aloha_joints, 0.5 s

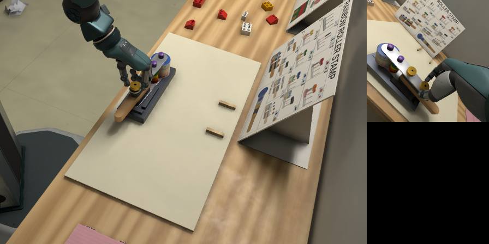R joints 29 70 129 -56 0, 383 -162 106, 0 0 -100, 87 -49 0, 16, tips 14 25 125, 16 68 126, 7 45 70. Torso joints 858. Base. Camera 289 -805 763, 22 59 -78, 97 -24 10
[0.507, 1.225, 2.258, -0.984, 0.003, 0.17, 0.014, 0.025, 0.125, 0.016, 0.068, 0.126, 0.007, 0.045, 0.070, 0.858, 0.000, 0.000, 0.000]

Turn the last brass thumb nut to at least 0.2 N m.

[0.508, 1.224, 2.258, -0.983, 0.003, 0.00, 0.002, 0.037, 0.124, 0.029, 0.056, 0.124, 0.007, 0.045, 0.070, 0.858, 0.000, 0.000, 0.000]
